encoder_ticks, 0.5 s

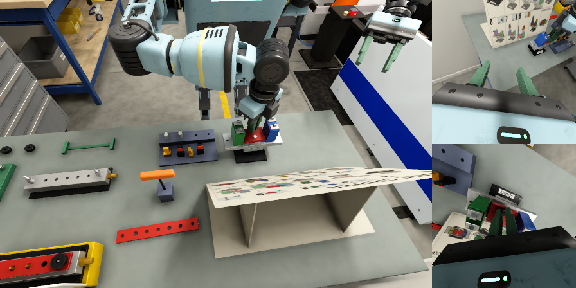R joints 112 11 -86 85 -91 95 -143, 499 -3 107, 0 -1 -100, -60 80 -1, 8. L joints 79 106 -47 137 -76 40 0, 408 338 230, 63 -44 -64, -57 -82 0, 58. Torso joints 440. Base. Camera 858 -165 566, -56 9 -82, 12 99 2
3323,2175,1073,3017,1011,3126,426,8,2947,3253,1514,3605,1180,2506,2045,58,440,0,0,2048

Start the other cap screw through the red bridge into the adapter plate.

3316,2177,1082,3021,1001,3130,1151,0,2947,3252,1515,3606,1179,2506,2046,58,441,0,0,2048
